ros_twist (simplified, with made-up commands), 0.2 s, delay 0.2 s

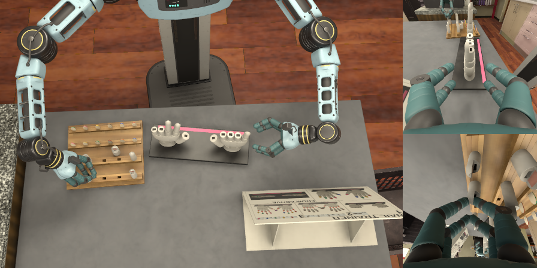R 563 -400 91, 19 48 -86, -98 14 -13, 2, tips 19 -8 130, 19 10 131, -19 5 130, -19 -5 130. L 534 157 114, -22 -88 -41, -97 24 0, 54, tips 19 35 131, 19 -35 131, -19 -35 131, -19 35 131. Base. Camera 994 -103 1445, -35 6 -93, 16 99 0

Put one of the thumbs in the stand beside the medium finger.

right_twist: {linear: {x: 0.001, y: 0.000, z: 0.062}, angular: {x: 0.00, y: 0.00, z: 0.00}}
right_gripper: {position: 0.000}
right_thumb: {thumb_x: 0.000, thumb_y: 0.000, thumb_z: 0.000}
right_index: {index_x: 0.000, index_y: 0.000, index_z: 0.000}
right_middle: {middle_x: 0.000, middle_y: 0.000, middle_z: 0.000}
right_ring: {ring_x: 0.000, ring_y: 0.000, ring_z: 0.000}
left_twist: {linear: {x: 0.000, y: 0.000, z: 0.000}, angular: {x: 0.00, y: 0.00, z: 0.00}}
left_gripper: {position: 0.054}
left_thumb: {thumb_x: 0.000, thumb_y: 0.000, thumb_z: 0.000}
left_index: {index_x: 0.000, index_y: 0.000, index_z: 0.000}
left_middle: {middle_x: 0.000, middle_y: 0.000, middle_z: 0.000}
left_ring: {ring_x: 0.000, ring_y: 0.000, ring_z: 0.000}
cmd_vel: {linear: {x: 0.000, y: 0.000}, angular: {z: 0.00}}
